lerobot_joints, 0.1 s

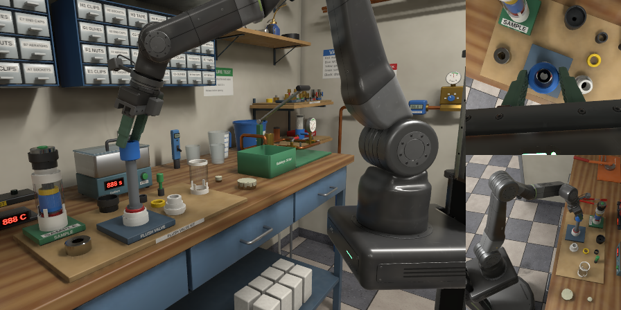R joints -7 31 81 -12 47 -152, 649 -22 223, 39 -10 -92, -24 -97 0, 43. Torso joints 499. Base. Camera 409 684 321, 1 -98 -19, -100 0 -3
{"j1.pos": -7.3, "j2.pos": 30.6, "j3.pos": 81.1, "j4.pos": -11.9, "j5.pos": 46.6, "j6.pos": -152.1, "grip.pos": 39, "t1.pos": 499.0, "forward.pos": 0.0, "left.pos": 0.0, "turn_left.pos": 0.0}

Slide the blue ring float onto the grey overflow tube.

{"j1.pos": -7.3, "j2.pos": 31.4, "j3.pos": 82.4, "j4.pos": -12.3, "j5.pos": 44.5, "j6.pos": -151.5, "grip.pos": 34, "t1.pos": 499.0, "forward.pos": 0.0, "left.pos": 0.0, "turn_left.pos": 0.0}
